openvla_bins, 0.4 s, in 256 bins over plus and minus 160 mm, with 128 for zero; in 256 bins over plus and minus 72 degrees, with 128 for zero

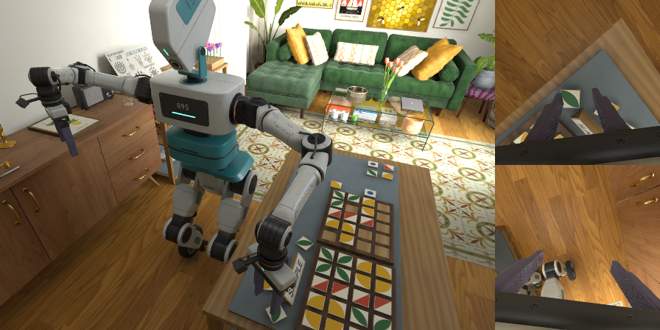R -672 -75 1101, -2 82 57, -66 -44 61, 128. L 51 361 784, -3 82 57, -59 -47 66, 55. Base. Camera 818, 2 -82 -57

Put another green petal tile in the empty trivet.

128 128 128 128 128 128 255 147 132 127 128 140 136 110 128 128 128
